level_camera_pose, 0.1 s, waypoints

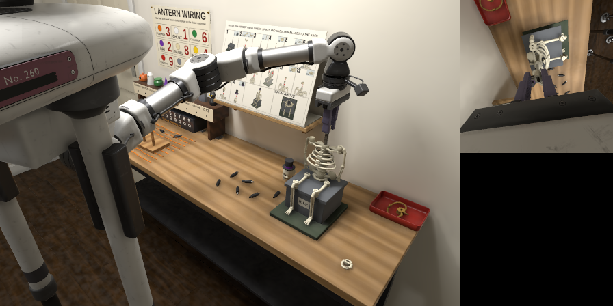R 278 399 841, 0 100 0, -68 0 -73, 21. Base. Camera 1482, -1 50 87, 100 2 0
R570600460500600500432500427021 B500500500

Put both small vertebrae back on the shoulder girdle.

R570601460501600499432500427014
